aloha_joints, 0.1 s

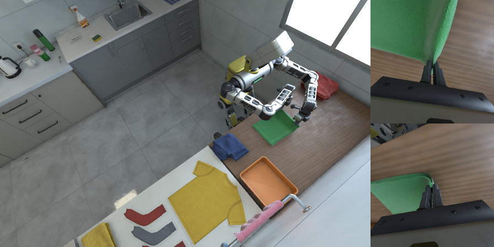R joints 82 -15 -98 89 -102 91 -72, 292 139 69, 10 -8 -99, 5 100 -8, 4. L joints 63 36 -68 100 68 -93 56, 457 131 67, 7 -8 -99, 5 100 -8, 7. Torso joints 375. Base. Camera 662 -808 1345, -49 17 -86, 54 83 -14
[1.091, 0.624, -1.184, 1.749, 1.189, -1.617, 0.970, 0.06, 1.432, -0.267, -1.705, 1.557, -1.776, 1.580, -1.253, 0.04, 0.375, 0.000, 0.000, 0.000]

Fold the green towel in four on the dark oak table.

[1.131, 0.572, -1.193, 1.744, 1.187, -1.679, 1.014, 0.06, 1.455, -0.199, -1.674, 1.657, -1.773, 1.577, -1.225, 0.00, 0.375, 0.000, 0.000, 0.000]
